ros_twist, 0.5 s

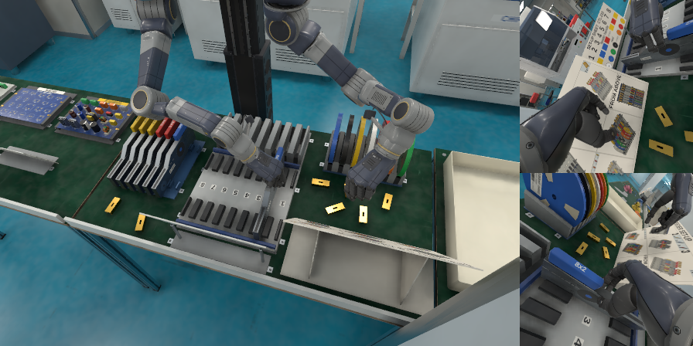R 396 243 906, 1 1 -100, 0 100 1, 13, tips 16 32 124, 24 59 125, 6 59 125, -10 43 55, -22 42 51. L 439 503 1003, 12 12 -99, -71 70 0, 17, tips 15 -24 124, 15 -69 125, 6 -43 74, -10 -40 66, -22 -39 60. Base. Camera 927 424 1716, -55 -23 -80, -29 95 -7

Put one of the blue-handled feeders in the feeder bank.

right_twist: {linear: {x: -0.001, y: -0.001, z: 0.030}, angular: {x: 0.00, y: 0.00, z: 0.00}}
right_gripper: {position: 0.020}
right_thumb: {thumb_x: -0.007, thumb_y: -0.055, thumb_z: 0.018}
right_index: {index_x: 0.005, index_y: 0.033, index_z: 0.010}
right_middle: {middle_x: 0.002, middle_y: 0.029, middle_z: 0.011}
right_ring: {ring_x: 0.000, ring_y: 0.000, ring_z: 0.000}
right_little: {little_x: 0.000, little_y: 0.000, little_z: 0.000}
left_twist: {linear: {x: 0.000, y: 0.000, z: 0.000}, angular: {x: 0.00, y: 0.00, z: 0.00}}
left_gripper: {position: 0.018}
left_thumb: {thumb_x: 0.000, thumb_y: 0.000, thumb_z: 0.000}
left_index: {index_x: 0.000, index_y: 0.000, index_z: 0.000}
left_middle: {middle_x: 0.000, middle_y: 0.000, middle_z: 0.000}
left_ring: {ring_x: 0.000, ring_y: 0.000, ring_z: 0.000}
left_little: {little_x: 0.000, little_y: 0.000, little_z: 0.000}
cmd_vel: {linear: {x: 0.000, y: 0.000}, angular: {z: 0.000}}
